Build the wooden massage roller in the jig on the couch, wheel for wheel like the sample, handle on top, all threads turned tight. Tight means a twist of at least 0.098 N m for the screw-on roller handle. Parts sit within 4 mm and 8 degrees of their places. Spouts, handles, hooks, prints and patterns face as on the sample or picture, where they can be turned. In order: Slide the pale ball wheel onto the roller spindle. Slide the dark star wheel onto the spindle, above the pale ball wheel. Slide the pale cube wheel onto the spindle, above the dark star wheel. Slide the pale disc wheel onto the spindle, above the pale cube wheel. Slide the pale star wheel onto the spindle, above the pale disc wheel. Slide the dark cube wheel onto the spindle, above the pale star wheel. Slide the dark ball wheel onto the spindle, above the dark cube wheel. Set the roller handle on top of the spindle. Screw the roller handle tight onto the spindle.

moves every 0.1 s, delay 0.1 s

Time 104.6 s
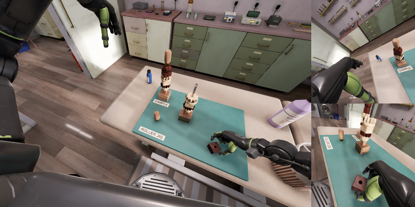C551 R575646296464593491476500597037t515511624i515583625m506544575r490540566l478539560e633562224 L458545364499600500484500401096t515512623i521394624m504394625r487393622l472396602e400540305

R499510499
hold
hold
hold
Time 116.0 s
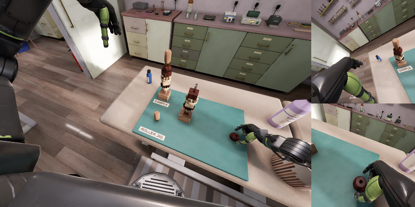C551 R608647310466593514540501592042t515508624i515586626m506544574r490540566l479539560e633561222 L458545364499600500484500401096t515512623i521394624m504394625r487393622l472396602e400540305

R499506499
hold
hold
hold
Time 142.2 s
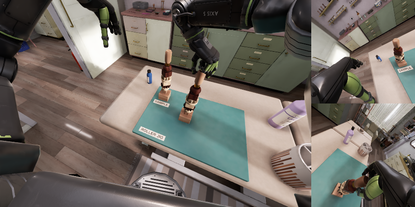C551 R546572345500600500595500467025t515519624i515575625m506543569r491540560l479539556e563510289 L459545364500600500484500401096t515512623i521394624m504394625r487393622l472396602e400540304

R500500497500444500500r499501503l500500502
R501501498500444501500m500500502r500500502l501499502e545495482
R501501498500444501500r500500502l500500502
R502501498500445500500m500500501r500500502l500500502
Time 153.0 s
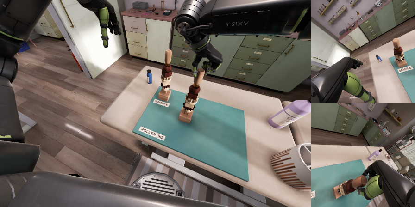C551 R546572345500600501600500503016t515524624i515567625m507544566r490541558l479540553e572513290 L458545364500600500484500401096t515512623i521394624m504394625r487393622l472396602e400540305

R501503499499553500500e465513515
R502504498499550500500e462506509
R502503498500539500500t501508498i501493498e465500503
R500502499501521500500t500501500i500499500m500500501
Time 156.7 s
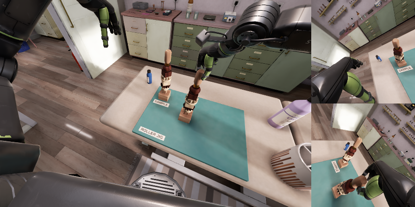C551 R546572344500600499506501600016t515524624i515568625m507543573r490540565l479540558e602515273 L458545364499600500484500401096t515512623i521394624m504394625r487393622l472396602e400540305

R499501500501555499500i502487497m500500497r500500497e451478521
R499501500500555499500t502514497m500500497r500500497l501500498
R500502499499556500500m500500497l500500498
R500502499500556500500m500500497r500500497l500500498
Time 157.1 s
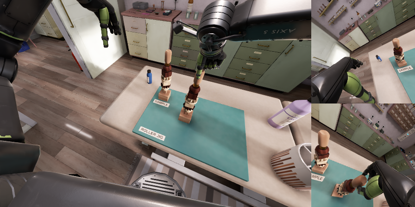C551 R546571345500600500576500565015t515526624i516568625m507543569r491540561l479540556e582508282 L458545364500600500484500401096t515512623i521394624m504394625r487393622l472396602e400540305

R501502499500556500500e455505521
R501502499499556500500m500500497r500501497l500501498
R501502499499555500500
R501503499500551500500e470519517
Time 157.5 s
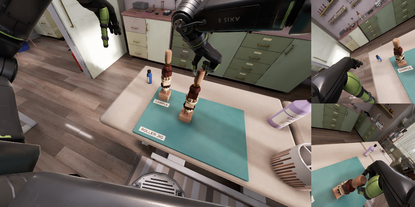C551 R546571345500600500599500488015t515525624i516568625m507543565r491540558l479540553e566513291 L458545364500600500484500401096t515512623i521394624m504394625r487393622l472396602e401540305

R502504498500548500500t503513497i501488497m500501498l500500499e467511510
R502503498500535501500t501506499i500494499m500500499e470503505
R500502500500517501500t500499500i501500500m500500501l500500501
R500502499500506501500t500497500i501502500l500500501
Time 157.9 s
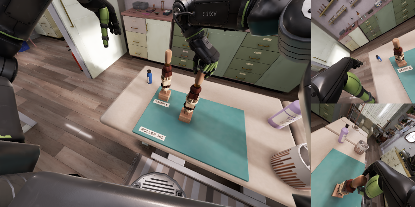C551 R546571345501600500576499435016t515525624i515569625m507544564r491541557l479541552e556516294 L459545364500600500484500401096t515512623i521394624m504394625r487393622l472396602e401540305

Rt500495500i500504500e495500500
R501502498500487501500i500504500e505495497
R501501498500464501500e520489493
R500500498500448501500t500498500i500501500m500500501r500500501
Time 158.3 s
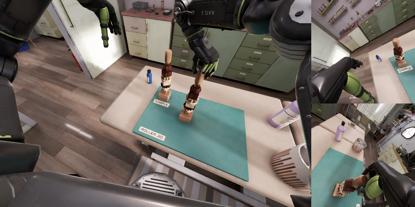C551 R546572345500600499583500444023t514521624i516573625m507544565r491541557l478541553e559513292 L459545364500600500484500401096t515512623i521394624m504394625r487393622l472396602e400540305

R500499498500444500500m500499505r500500503l501499502
R500500498500444500500t501499500m500500506r500499504l501498503
R500500498500444501500i500501500m500500506l501498503e543491482
R501500498500444501500m500501504r499501504l500499503
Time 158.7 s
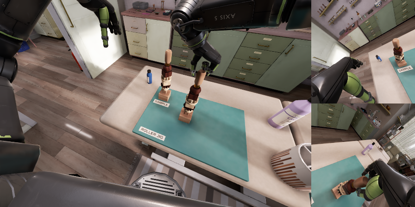C551 R546572345500600499597500523024t515519624i516574625m507543570r491540561l479539555e574506284 L459545364500600500484500401096t515512623i521394624m504394625r487393622l472396602e400540305

R502501498500445500500r499501504
R501501498500445500500m499500502l500500502
R501500497500444501500r500500502
R501500497500445501500m500500501l500500501
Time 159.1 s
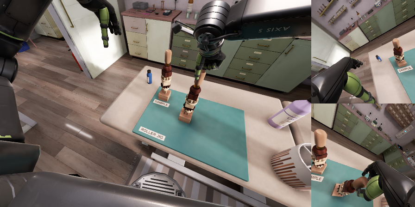C551 R545572344500600499549501587025t515519624i516575625m506544574r490541565l479538558e595510275 L458545364500600500484500401096t515512623i521394624m504394625r487393622l472396602e400540305

R502501498500448500500r500499501l500501501
R503501499500450500500i499500500
R502502499500453501500
R501501499500457501500t500504500i500495500
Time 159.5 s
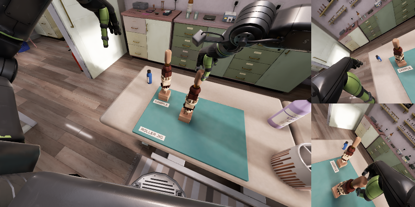C551 R546572344501600499475501597025t515519624i515575625m506544574r490540566l478539559e610522270 L458545364500600500484500401096t515512623i521394624m504394625r487393622l472396602e400540305

R501501499500471501500e510524503
R501501499i500495500
R501502499500499500500t500503501i500495500
R500501498500505500500i500495500
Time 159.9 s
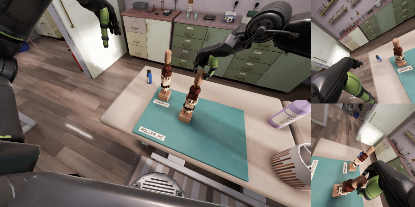C551 R546572344500600500444500583019t515523624i515570626m506544574r490540566l478539559e613529270 L458545364500600500484500401096t515512623i521394624m504394625r487393622l472396602e400540305

R499501498500519500500t500499500i500499500
R499501499500534499500t500505498i500494498m500500499r500500499
R499501499500544499500t501511497i501489497m500500497r500500497l501500497
R499501499500549500500t502515496i502486496e472470510
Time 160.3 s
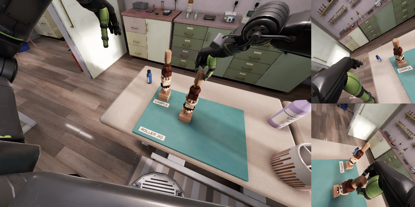C551 R546572344500600499475501597018t515523624i515568625m507544574r490540566l478539559e609522271 L458545364499600500484500401096t515512623i521394624m504394625r487393622l472396602e400540305

R499501500500552500500t502514497m500500497r500500497
R499501500500555499500t502514497m500500497r500500497l501500498
R499501500500556499500m500500497l501500498
R499501500500556499500m500500497r500500497l500500498e449485522
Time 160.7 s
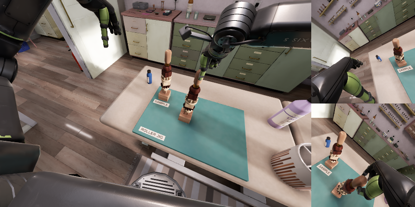C551 R546572344500600499550501586016t515524624i516567625m507544570r490540562l479539556e592512279 L458545364500600500484500401096t515512623i521394624m504394625r487393622l472396602e400540305

R500501500500556500500m500500497r500500497l500500498
R500501499500555500500
R501502499500555500500m500500497r500501498l500501498
R501502499500555499500
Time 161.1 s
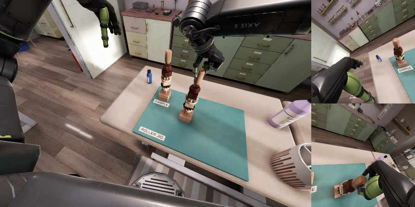C551 R546572345500600500597500523016t515524624i516567625m507544566r490540559l479540553e574512288 L458545364500600500484500401096t515512623i521394624m504394625r487393622l472396602e400540305

R501502498500554499500m500500497r500501498l500501498e465516518
R502503498499550500500e465510512
R502503498499545500500t502511498i501489498m500501499r500501499e462502505
R501502499501530500500t501504499i501496499m500500501r500500501l500500501e470499502
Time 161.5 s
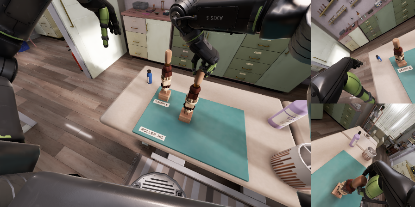C551 R546572345500600499585499448016t515524624i515567625m507544563r490541557l478541551e559516293 L459545364500600500484500401096t515512623i521394624m504394625r487393622l472396602e400540305

R500501499501513500500t500499500i500501500
R501502499t500497500i500503500
R502502499500498501500t500496500i500504500
R502502498500480500500e511493496
